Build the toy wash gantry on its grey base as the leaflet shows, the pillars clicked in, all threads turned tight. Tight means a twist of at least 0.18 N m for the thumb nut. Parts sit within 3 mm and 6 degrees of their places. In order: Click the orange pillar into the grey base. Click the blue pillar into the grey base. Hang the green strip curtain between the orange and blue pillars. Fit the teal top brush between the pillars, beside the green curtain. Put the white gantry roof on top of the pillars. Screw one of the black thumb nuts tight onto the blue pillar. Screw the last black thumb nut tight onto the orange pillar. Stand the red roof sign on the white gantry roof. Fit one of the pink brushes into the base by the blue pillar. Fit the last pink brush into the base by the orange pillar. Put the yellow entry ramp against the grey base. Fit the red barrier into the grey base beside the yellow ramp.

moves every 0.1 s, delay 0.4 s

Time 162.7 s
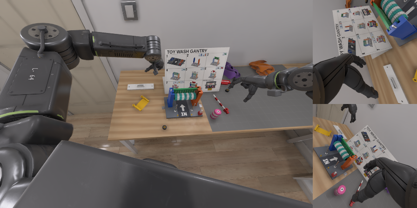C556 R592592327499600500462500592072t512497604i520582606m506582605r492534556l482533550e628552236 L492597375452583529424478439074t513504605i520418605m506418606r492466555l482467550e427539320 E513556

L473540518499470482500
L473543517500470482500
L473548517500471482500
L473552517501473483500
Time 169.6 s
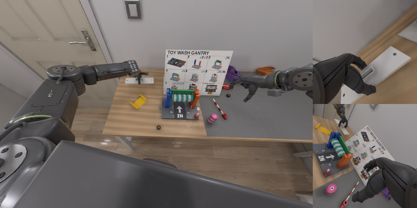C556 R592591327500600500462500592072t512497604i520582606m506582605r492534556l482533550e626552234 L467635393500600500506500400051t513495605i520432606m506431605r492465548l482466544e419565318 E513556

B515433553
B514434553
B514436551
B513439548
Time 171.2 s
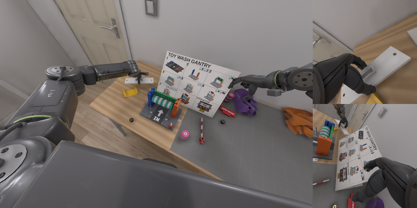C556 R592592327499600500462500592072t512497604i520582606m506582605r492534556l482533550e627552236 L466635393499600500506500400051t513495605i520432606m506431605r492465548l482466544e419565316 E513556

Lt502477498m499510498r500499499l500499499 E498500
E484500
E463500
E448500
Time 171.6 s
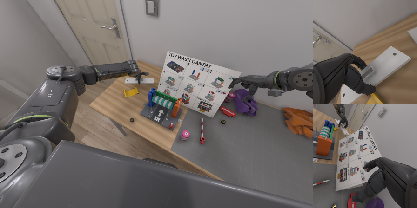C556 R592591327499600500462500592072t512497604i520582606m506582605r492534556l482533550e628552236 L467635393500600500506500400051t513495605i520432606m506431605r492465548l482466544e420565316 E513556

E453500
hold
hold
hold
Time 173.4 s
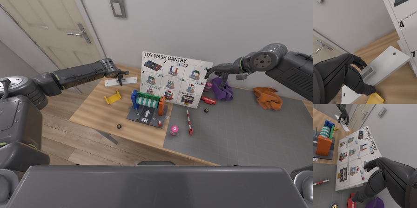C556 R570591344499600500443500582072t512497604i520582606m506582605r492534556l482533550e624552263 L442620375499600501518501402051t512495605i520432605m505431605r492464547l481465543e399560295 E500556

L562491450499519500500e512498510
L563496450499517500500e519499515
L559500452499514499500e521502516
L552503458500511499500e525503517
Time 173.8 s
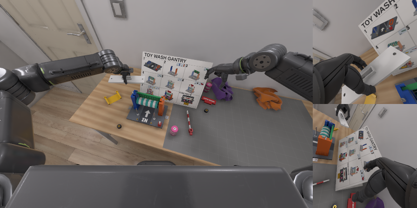C556 R570592345499600500443500582072t512497604i520582606m506582605r492534556l482533550e624552264 L461604361500600501494501400051t512495605i520432605m505431605r492464547l481465543e397551294 E500556

L536510470500507499500t502477498i499511499
L519515483
L506514493
L501508497
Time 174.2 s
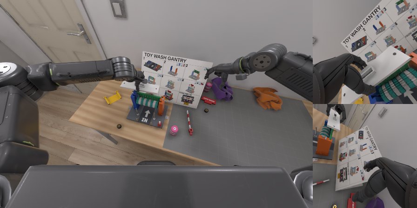C556 R570592345499600500443500582072t512497604i520582606m506582605r492534556l482533550e624552264 L479603347500600501478500403051t512495605i520432605m505431605r492464547l481465543e401551298 E500556

hold
hold
hold
hold
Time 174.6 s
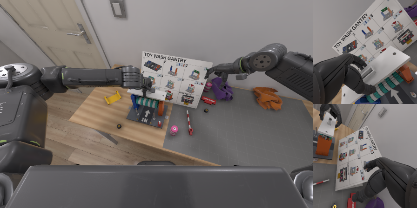C556 R570592345499600500443500582072t512497604i520582606m506582605r492534556l482533550e624552264 L486608341500600501473501404051t513495605i520432605m505431605r492464547l481465543e406553301 E500556

L499501501
L499503502
L500505501500500501500
L500506500
L499506499
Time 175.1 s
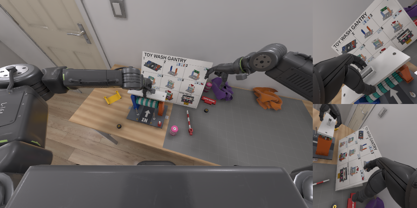C556 R570592345499600500443500582072t512497604i520582606m506582605r492534556l482533550e624552264 L486608341500600500473501404051t513495605i520432605m505431605r492464547l481465543e406554301 E500556

L499506499
L499506499
L499507499
L499507499
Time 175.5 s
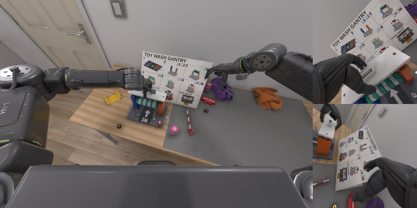C556 R570592345499600500443500582072t512497604i520582606m506582605r492534556l482533550e624552264 L486610342499600500473500404051t513495605i520432605m505431605r492464547l481465543e407555301 E500556

L499506499
L499506498
L499506498
L500507499
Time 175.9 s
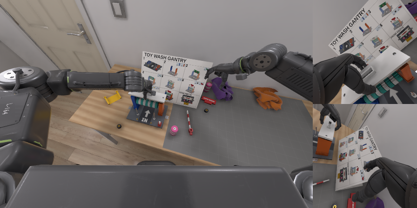C556 R570592345499600500443500582072t512497604i520582606m506582605r492534556l482533550e624552264 L486612342499600500473500404051t513495605i520432605m505431605r492464547l481465543e407556301 E500556

hold
hold
L499501499
hold
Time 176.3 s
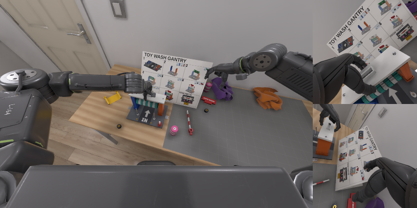C556 R570592345499600500443500582072t512497604i520582606m506582605r492534556l482533550e624552264 L486615342499600500473500404051t513495605i520432605m505431605r492464547l481465543e407558301 E500556

hold
L499499499
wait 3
L499500499t502484499i499508499m500507499
Lt500495500i500502500m500502500
L499501499t500501500i500499500m500499500
Lt500501500i500499500m500499500
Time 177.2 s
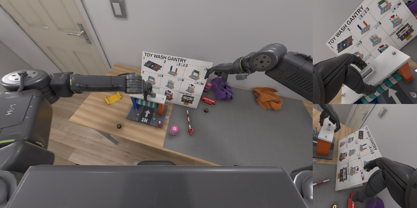C556 R570592345499600500443500582072t512497604i520582606m506582605r492534556l482533550e624552264 L486615342499600500473500404051t513495605i520432605m505431605r492464547l481465543e407558301 E500556

Lt500502500i500498500m500498500
Lt500502500i500497500m500497500
Lt500506500i500492500m500492500r500500501l500500501
Li500491500m500491500r500501503l500501503
Lt500502500r500502506l501503504
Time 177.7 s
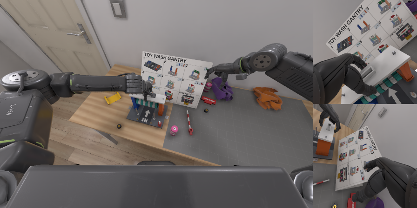C556 R570592345499600500443500582072t512497604i520582606m506582605r492534556l482533550e624552264 L486616342499600500473500404055t513497605i520430605m505430605r492464547l481465543e407558301 E500556

Lm500497500l500501503
Lr500500503l501502503
Lr500500502
Lr500500502l501501502
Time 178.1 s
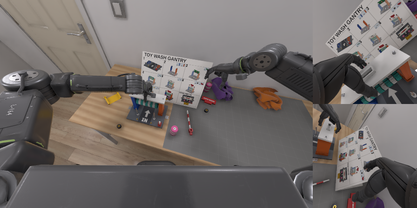C556 R570592345499600500443500582072t512497604i520582606m506582605r492534556l482533550e624552264 L486616342499600500473500404068t513503605i520422605m505422606r492465549l481465544e407559301 E500556

hold
L499498499r500500502l500500501
L499491499l500500501
L498482498
L492472494500502500500
L483466487500504500500l500499501
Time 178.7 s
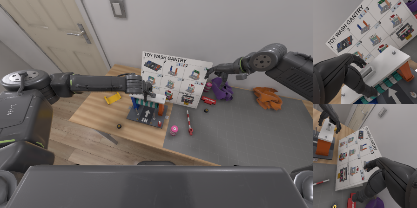C556 R570592345499600500443500582072t512497604i520582606m506582605r492534556l482533550e624552264 L486616342499600500473500404069t513501605i520420605m505420606r492466554l482468548e407559301 E500556

L469466478500507499500
L457472469500510499500e451481462
L448480464500513500500
L446489462499515500500
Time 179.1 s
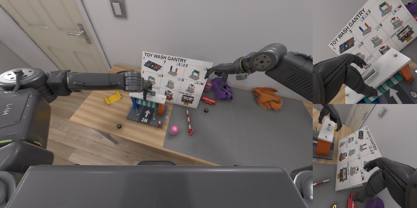C556 R570592344499600500443500582072t512497604i520582606m506582605r492534556l482533550e624552263 L485610341499600500472500404069t513501605i520420605m505420606r492466555l482468549e404555299 E500556

L447501462499516500500
L450514464499517500500
L456529468499517500500
L462541472499517500500
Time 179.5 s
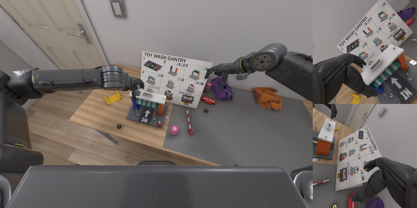C556 R570591344499600500443500582072t512497604i520582606m506582605r492534556l482533550e624552263 L474601333500600501463501407069t513501605i520420605m505420606r492466555l482467550e392550289 E500556

L467550476499516500500
L471555479500516500500
L473558481500514500500
L476559482500513500500
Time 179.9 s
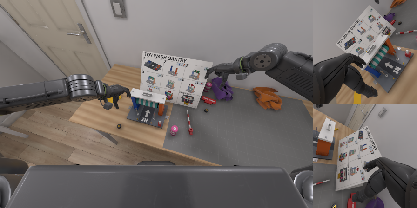C556 R570591345499600500443500582072t512497604i520582606m506582605r492534556l482533550e624552264 L455606320500600500443500418069t513501605i520420605m505420606r492466555l482467550e375552263 E500556

L481557485500510500500
L487552489500507500500e503509508
L493541494
L497529497
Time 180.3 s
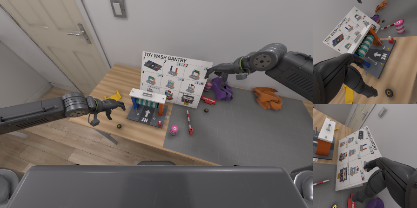C556 R570591345499600500443500582072t512497604i520582606m506582605r492534556l482533550e624552264 L446622314501600500431500428069t513501605i520420605m505420606r492466555l482467550e373554255 E500556

L499516498
hold
L500501499
hold
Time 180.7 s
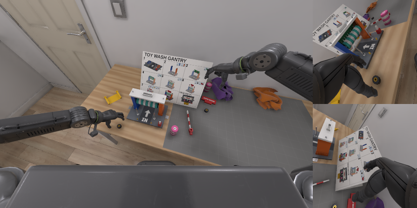C556 R570591345499600500443500582072t512497604i520582606m506582605r492534556l482533550e625552264 L441641310501600500424501435069t513501605i520420605m505420606r492466555l482467550e373558256 E500556

hold
L501503500500500501500t500497500i500504500m500503500
L501507500t500491500i500509500m500508500
L501512500t500489500i500513500m500512500
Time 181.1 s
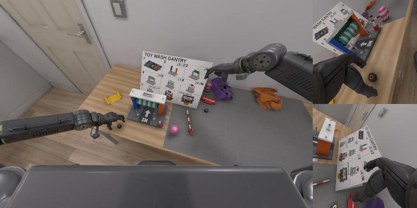C556 R570592345499600500443500582072t512497604i520582606m506582605r492534556l482533550e624552264 L441645309501600500424500435069t513501605i520420605m505420606r492466555l482467550e374559257 E500556

L501515499t500495500i500501500m500504500
L501516499t500494500i500503500m500503499r500500499l500500499
L500513499t499500500i500502500m500502500r499500500l500501500
L500508499t500497500i500505500m500504500
Lt500496500i500502500l501500500
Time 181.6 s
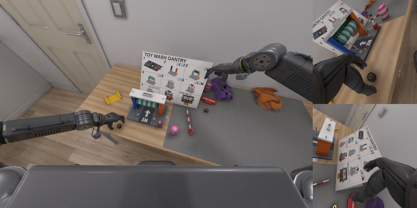C556 R570592345499600500443500582072t512497604i520582606m506582605r492534556l482533550e624552264 L441647309500600500424500435054t513494605i520428605m505427606r492466555l482467550e374560258 E500556

Lt501487499i500505500m500506499r500500498l500499498
Lt500500499i500501500m500501500r501500500l500499500
Lt500501500
Lr500500501l500500501
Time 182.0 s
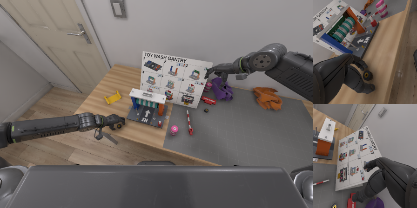C556 R570592345499600500443500582072t512497604i520582606m506582605r492534556l482533550e624552264 L441652309500600500424500435047t513491605i520432605m505431605r491466555l482468550e375563260 E500556

Rt500506500i500496499m500495500 Lt500496500i500505500m500505500
Li500505500m500505500
Rt500506500i500496500m500495500 Lt500495500i500505500m500505500
Rt500505500i500494500m500495500 Lt500496500i500505500m500505500
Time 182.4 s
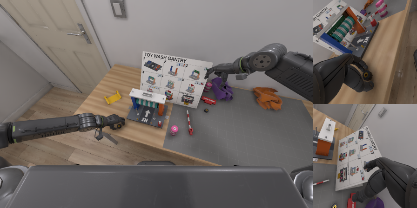C556 R570592345499600500443500582072t512497604i520582606m506582605r492534556l482533550e624552264 L441652309500600500424500435041t513487604i520434605m505434605r492466555l482467550e375563260 E500556

Rt500506500i500493500m500495500 Lt500497500i500505500m500505500
Ri500495500m500495500 Lt500496500i500505500m500505500
Rt500505500i500494500m500495500 Lt500496500i500505500m500505500
Rt500505500i500494500m500495500 Li500505500m500505500
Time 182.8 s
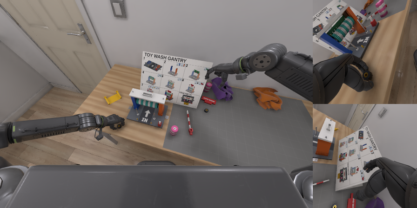C556 R570592345499600500443500582062t513503604i520577605m506577605r492534556l482533550e624552264 L441652309500600500424500435031t513482604i520439605m505439605r492466555l482467550e375563260 E500556

Rt500505500m500495500 Lt499501500i500506500m500503500
Rt500505500i500495500m500495500 Lt500496499i500502499m500501499
Rt500504500i500495500m500495500 Lt500490498i499502499m500503499r500500499l501500499
Rt500504500i500495500m500495500 Lt502485496i499503498m500504498r500500497l501500498
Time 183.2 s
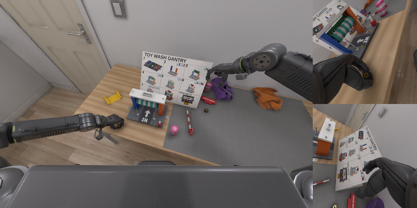C556 R570592345499600500443500582049t513509604i520570605m506570605r492534556l482533550e624552264 L441652309500600500424500435022t513479605i520445606m505444606r492466555l482467550e375563260 E500556

Rt500504500i500495500m500495500
Rt500504500i500496500m500495500 Lt501488497i499507498m500507497l500500498
Rt500504500i500496500m500495500 Lr500500498l500500498
Rt500504500i500496500m500495500 Lr500500498
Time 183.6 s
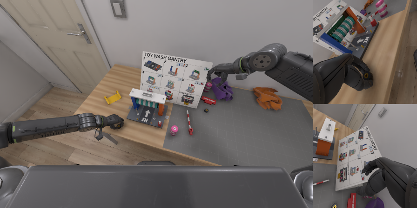C556 R570592345499600500443500582038t513514604i520564605m506565605r492534556l482533550e624552264 L441652309500600500424500435021t513479604i520446605m505446605r492466555l482467550e375563260 E500556

Rt500504500i500496500m500495500
Rt500504500i500496500m500495500 Lr500500498l500500498
Rt500504500i500496500m500495500
Rt500504500i500496500m500495500
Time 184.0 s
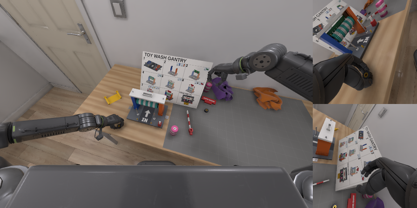C556 R570592345499600500443500582028t513518604i520558605m506559605r492534556l482533550e624552264 L441652309500600500424500435020t513477604i520446605m506445605r492467552l482467547e375563260 E500556

Rt500504500i500496500m500495500 Lt501488497m499506498r500499498l500499498
Rt500504500i500495500
Rt500505500
Rt500505500
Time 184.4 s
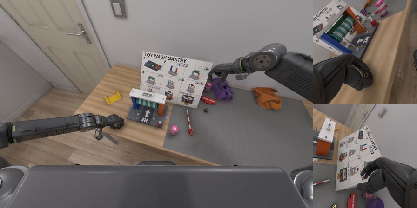C556 R570592345499600500443500582018t513522604i520554605m506553605r492534556l482533550e624552264 L441652309500600500424500435020t513478604i520446605m506446605r492467550l482467545e375563260 E500556

Rt500502500m500498500
Rt500506498i499496499m499496499r500500498l500500499 Lr500499499l500499499
R496500498t500502500i500499500m500499500r499500500l500499500 L500495499
R488501498t500501500i500501500m500501500 L500488499
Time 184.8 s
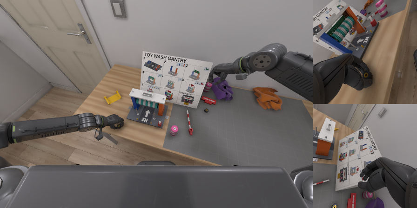C556 R570592345499600500443500582009t513527605i520548605m506548605r492534556l482533550e624552264 L441652309500600500424500435019t513478604i520446605m505446605r492466548l482466543e375563260 E500556

R475503497r500500501 L501476501500499500500
R461506496500501500500 L503463504500497500500r499499500
R448508494500502500500 L506451508500493500500
R437510493500503500500 L509443512500490500500
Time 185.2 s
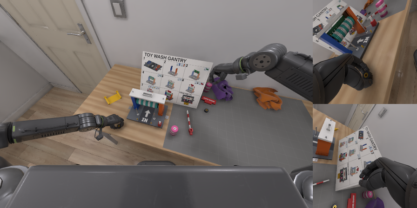C556 R569592345500600500443500582001t513532604i520546605m505546605r492534555l482533550e624552264 L441651309500600500424500435019t513478604i520446605m505446605r492465547l481465543e375562259 E500556

R430511493500503500500 L511439515500487500500
R426511493500503500500e468511548 L511438517500485500500
R425511493500503500500e462509550 L513440519500483500500
R424509492501503500500 L514442521500482500500
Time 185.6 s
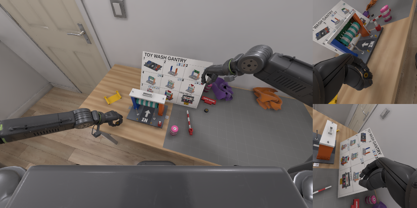C556 R558594344500600500443500582003t513531604i520548605m505547605r492534555l482532550e622554270 L442641311500600500426500433019t513478604i520446605m505446605r491464547l481465543e374559257 E500556

R425507492501504500500 L518448526500482500500e509488530
R425505492e444501547 L522456533501482500500
R432509492500503501500e446489541 L528469542501482500500
R445517494e453491531 L533482549501483500500
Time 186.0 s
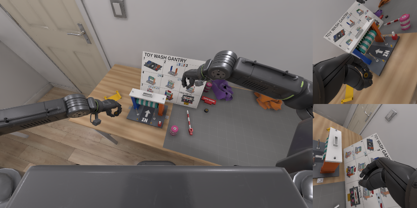C556 R534598341500600499447501585004t513531604i520548605m505547605r492534555l482532550e612558285 L446620317500600500439499421019t513478604i520446605m505446605r491464547l481465543e373555257 E500556

R464524496 L534493551501485500500
R482526497 L533500548501489500500
R495520497 L527507537501492500500
R500511498 L516514521
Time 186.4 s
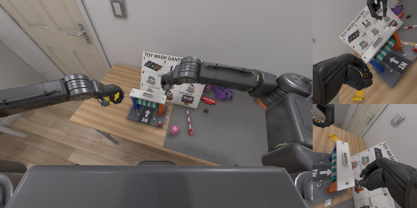C556 R506601339501600500450501587004t513531604i520548605m505547605r492534555l482532550e590557304 L454604330500600499459499409019t513478604i520446605m505446605r491464547l481465543e381551274 E500556

L507515508
L501511501
hold
hold
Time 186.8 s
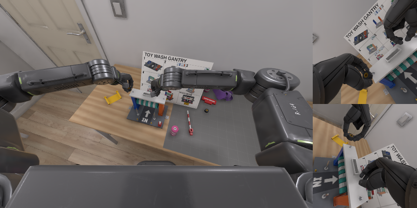C556 R499608338500600499451501587004t513531604i520548605m505547605r492534555l482532550e586560305 L463603344500600499471499404019t513478604i520446605m505446605r491464547l481465543e390551286 E500556

hold
hold
hold
hold
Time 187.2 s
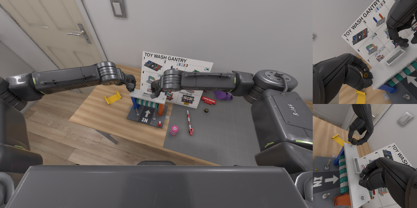C556 R499610338500600500451500587004t513531604i520548605m505547605r492534555l482532550e586561305 L465607347500600500473500404019t513478604i520446605m505446605r491464547l481465543e392554289 E500556

R501503499500501500500t500504500i500496500m500495500
R501508499
R501513499501501500500t500504500i500495500m500495500
R501516499i500499500m500499500
R501515499t500506498i499497499m500497499r500500499l500501499
R501515499t501511496i499495498m499495497r500500497l501500498
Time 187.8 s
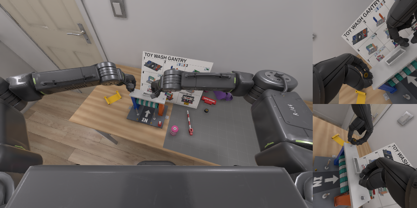C556 R499610338500600500451500587001t513533604i520546605m505545605r492534555l482532550e586561305 L465608347500600500473500404019t513478604i520446605m505446605r491464547l481465543e392554289 E500556

R501514500t501512496m499494497
R500512501499500499500i499495498l501500498
R500511501r500500498l500500498
R500510501t501510496r500500498
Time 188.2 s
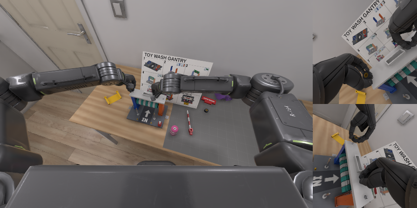C556 R499613338500600501451499587000t513536604i520544605m506543605r492534555l482533549e585563305 L465607347500600500473500404019t513478604i520446605m505446605r491464547l481465543e392554290 E500556

Rr500500498l500500498
hold
Rr500500498l500501498
hold
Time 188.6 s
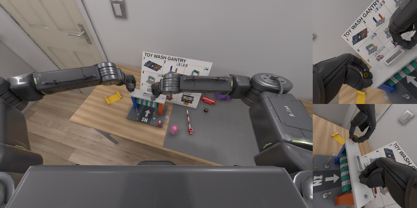C556 R499613339500600500451500587000t512537604i520542605m505542605r492534552l483533547e585564306 L465608348500600500473500404019t513478604i520446605m505446605r491464547l481465543e392554290 E500556

hold
Rr500501498l500501499 L500501501
R500509501 L500502502499499499500
L499504503
L499505503
Rr499501499l500501499 L499507503
L500507502
L500507501
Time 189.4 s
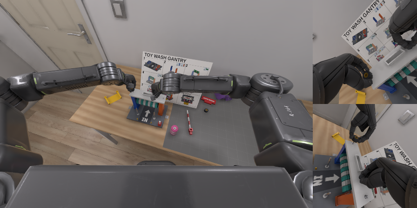C556 R499613339500600500451500587000t512536604i520542605m505541604r492534548l482534544e585563306 L465608348500600500473500404019t513478604i520446605m505446605r491464547l481465543e392554290 E500556

Rr500501500 L500507500
L500507500
L500506501
L500504501
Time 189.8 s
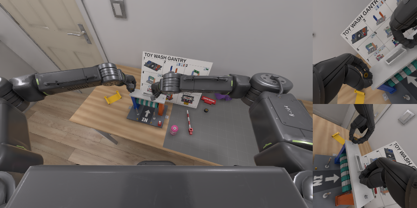C556 R499613339500600500451500587000t512536604i520542605m505541604r491535547l482535543e585563306 L464610349501600499473500404019t513478604i520446605m505446605r491464547l481465543e392555290 E500556

hold
L500500500
hold
hold
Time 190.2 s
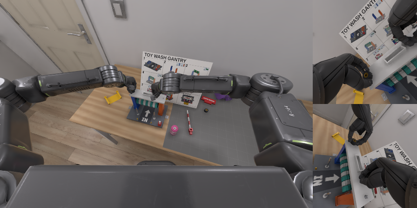C556 R499613339500600500451500587000t512536604i520542605m505541604r492536547l482535543e585563306 L465612349501600499473500404019t513478604i520446605m505446605r491464547l481465543e392556290 E500556

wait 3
L500501501500505500500
L500501501500511500500
L500501501500521499500
L500501500500529499500
L500501500500539500500
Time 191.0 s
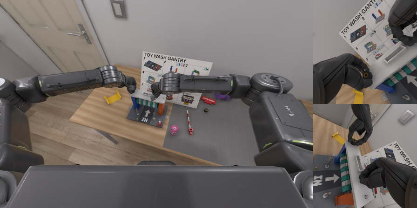C556 R499613339500600500451500587000t512536604i520542605m505541604r492536547l482535543e585563306 L465612349501600500473500404019t513478604i520446605m505446605r491464547l481465543e392556290 E500556

L500501500500546500500
L499501501500550500500
L499501501500551499500
L500501501500551499500
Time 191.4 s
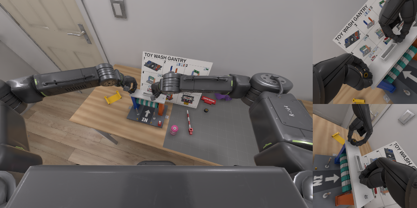C556 R499613339500600500451500587000t512536604i520542605m505541604r492536547l482535543e585563306 L465612348501600499449500414019t513478604i520446605m505446605r491464547l481465543e391556289 E500556

L500501500500551499500t499488497i499508498m501505498
L500501500500547499500
L500500500500542499500e521508517
L500500500500532500500
